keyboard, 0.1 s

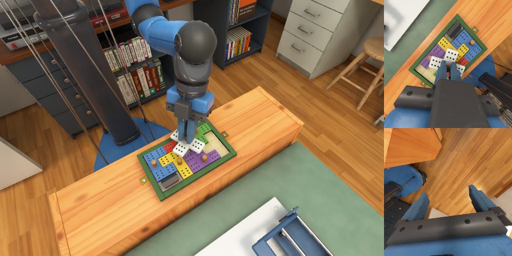R -514 448 24, 1 100 -1, -22 -1 -98, 94. L -34 438 292, -14 95 -30, -91 0 42, 12. Base. Camera 530, -4 81 58, 100 5 0

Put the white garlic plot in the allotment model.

L> d20 f4 w7 e6 x11
